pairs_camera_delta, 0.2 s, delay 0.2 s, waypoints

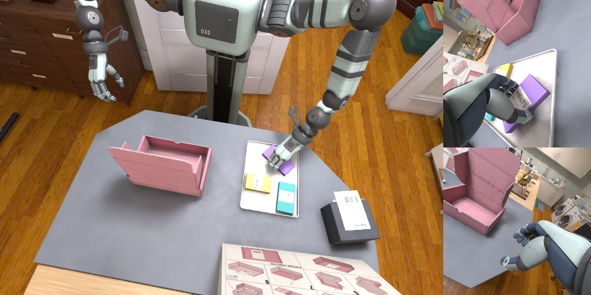R -331 -178 747, 28 53 80, -27 85 -46, 45, tips 13 11 104, 17 68 105, 3 68 105, -11 69 102. L 198 37 838, -6 46 88, 76 -55 34, 50, tips 13 -9 105, 18 -72 105, 3 -72 105, -11 -72 102. Base. Camera 765, 5 -47 -88

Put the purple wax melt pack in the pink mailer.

R: position x=+0 y=+1 z=+0 rotation rx=+0.1 ry=-0.2 rz=+0.1 grip=-1 thumb thumb_x=+0 thumb_y=+0 thumb_z=+0 index index_x=+0 index_y=-1 index_z=+0 middle middle_x=+0 middle_y=+0 middle_z=+0 ring ring_x=+0 ring_y=+1 ring_z=+0 | L: position x=+3 y=-24 z=-46 rotation rx=+0.0 ry=+0.5 rz=+0.3 grip=-15 thumb thumb_x=+0 thumb_y=-18 thumb_z=-2 index index_x=+0 index_y=+9 index_z=+0 middle middle_x=+0 middle_y=+6 middle_z=-1 ring ring_x=+0 ring_y=+3 ring_z=+0 | base forward=+1 left=+1 turn_left=+0.0
